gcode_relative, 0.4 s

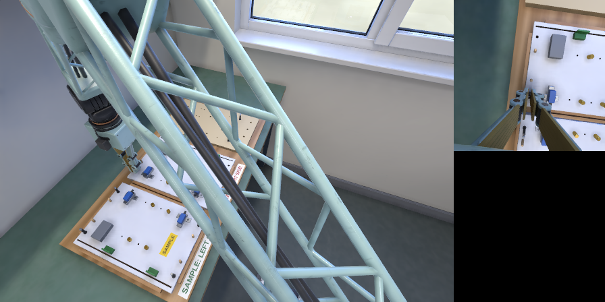R 366 755 58, 0 0 -100, -1 -100 0, 6. Camera 50 237 751, 59 24 -77, 38 -93 0

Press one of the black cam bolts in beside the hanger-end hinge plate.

G91 G1 X0.1 Y0.1 Z-3.2 A0.0 B0.0 C0.0 S0.4
